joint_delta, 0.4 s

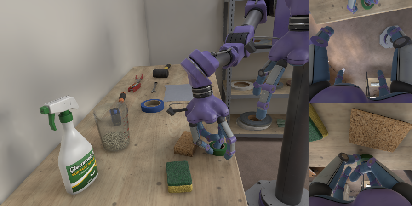R joints 63 -3 33 48 -117 -117, 788 -176 922, 1 18 -98, -94 35 6, 7, tips 0 -11 178, -25 0 125, 0 16 178, -60 0 179. L joints 70 -21 44 58 -154 145, 737 19 1101, 0 0 -100, -44 -90 0, 195, tips 0 110 179, 110 0 179, 0 -110 179, -110 0 179. Camera 1384 87 1363, -71 -58 -39, -60 80 -9

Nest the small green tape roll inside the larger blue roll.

R485521606610348579493t500511494i500500500m500486492r500500500 L500500499499501500500
